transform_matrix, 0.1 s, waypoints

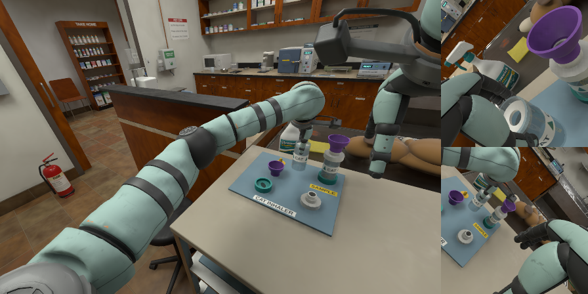R 405 10 319, 0 0 -100, 100 0 0, 81, tips 13 -10 103, 18 89 104, 3 90 105. L 690 139 133, -5 -1 -100, -99 -13 5, 38, tips 13 -14 104, 18 -65 106, 3 -65 105. Base. Camera 137 54 451, 69 52 -51, 57 -82 -7
right matrix: -0.001 1.000 -0.003 0.405 1.000 0.001 -0.003 0.010 -0.003 -0.003 -1.000 0.319; gripper: 0.081; thumb: 0.013 -0.010 0.103; index: 0.018 0.089 0.104; middle: 0.003 0.090 0.105
left matrix: 0.132 -0.990 -0.053 0.690 -0.991 -0.132 -0.006 0.139 -0.001 0.053 -0.999 0.133; gripper: 0.038; thumb: 0.013 -0.014 0.104; index: 0.018 -0.065 0.106; middle: 0.003 -0.065 0.105
base: 0.000 0.000 0.000

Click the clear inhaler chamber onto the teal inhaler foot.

right matrix: -0.001 1.000 -0.002 0.405 1.000 0.001 0.000 0.009 0.000 -0.002 -1.000 0.319
left matrix: 0.133 -0.987 -0.095 0.653 -0.991 -0.132 -0.007 0.173 -0.005 0.095 -0.995 0.166; gripper: 0.024; thumb: 0.017 -0.053 0.088; index: 0.017 -0.037 0.096; middle: 0.004 -0.049 0.100
